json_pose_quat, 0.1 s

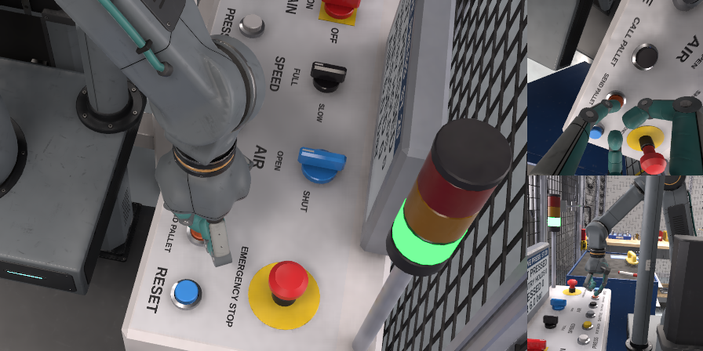R 135 329 976, 0 0 -100, 0 100 0, 10, tips 0 1 146, 16 10 108, -17 10 108. Camera 534 404 1781, -51 -2 -86, -18 98 8
{"arm": {"position": [0.135, 0.329, 0.976], "rotation": [0.000, 0.001, 1.000, -0.002], "gripper": 0.010, "thumb": [0.000, 0.001, 0.146], "index": [0.016, 0.010, 0.108], "middle": [-0.017, 0.010, 0.108]}}

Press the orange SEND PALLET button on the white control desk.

{"arm": {"position": [0.136, 0.329, 0.970], "rotation": [0.000, 0.001, 1.000, 0.000], "thumb": [0.000, 0.000, 0.147]}}
